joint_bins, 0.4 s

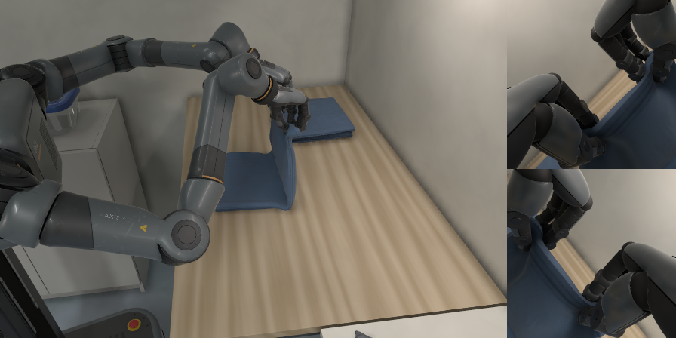R joints 55 24 -32 97 23 -89 41, 677 -44 237, 17 3 -98, 97 14 18, 3, tips 16 31 124, 24 50 125, 6 51 126, -13 48 122. L joints 76 54 -61 96 66 -55 33, 698 59 237, 15 -9 -99, -85 49 -17, 3, tips 16 -32 124, 24 -52 125, 6 -50 126, -13 -48 121. Torso joints 571. Base. Camera 301 -788 705, 28 76 -58, 93 -37 -4

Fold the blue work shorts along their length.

129 128 128 126 127 128 129 0 128 128 128 128 128 128 128 128 128 128 128 128 129 126 128 125 128 128 128 0 128 128 128 128 128 128 128 128 128 128 128 128 128 125 128 128
